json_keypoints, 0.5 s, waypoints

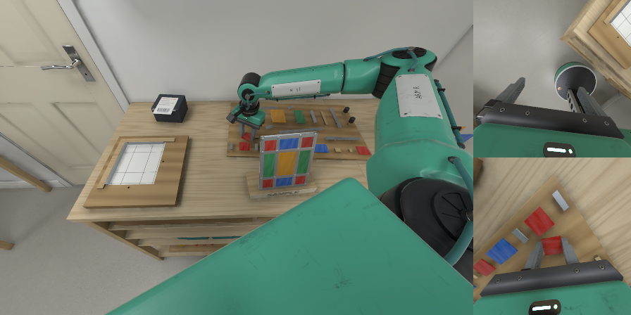R 559 -319 29, 0 0 -100, 86 51 0, 39. L 384 401 274, 0 0 -100, 0 -100 0, 110. Base. Head -28 52. Camera 121 -35 549, 54 -29 -79, -47 -88 0
{"right": {"points": [559.4, -318.7, 149.4, 533.7, -333.9, 29.5, 584.5, -303.9, 29.4]}, "left": {"points": [383.9, 401.3, 393.9, 383.6, 336.2, 274.0, 383.7, 466.2, 273.8]}, "base": [0.0, 0.0, 0.000], "head": [-0.489, 0.904]}

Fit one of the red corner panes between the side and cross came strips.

{"right": {"points": [568.1, -293.2, 199.0, 546.1, -303.8, 79.0, 590.0, -282.1, 79.0]}, "left": {"points": [383.5, 401.1, 394.1, 383.3, 336.0, 274.2, 383.4, 466.0, 274.0]}}
